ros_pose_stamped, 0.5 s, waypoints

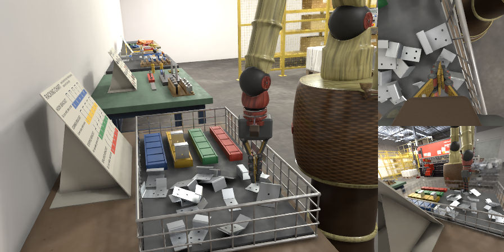R 318 351 59, 0 0 -100, -100 -9 0, 0. Base. Camera 264 1210 500, 26 -91 -31, -97 -25 -6
pose: {position: {x: 0.3177, y: 0.3506, z: 0.0586}, orientation: {x: 0.737, y: -0.676, z: 0.000, w: 0.002}}
gripper: {position: 0.0000}
base: {forward: 0.0000, left: 0.0000, turn_left: 0.000}

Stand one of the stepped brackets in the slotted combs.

pose: {position: {x: 0.3187, y: 0.3520, z: 0.0335}, orientation: {x: 0.738, y: -0.674, z: -0.001, w: -0.001}}
base: {forward: 0.0001, left: -0.0001, turn_left: 0.000}
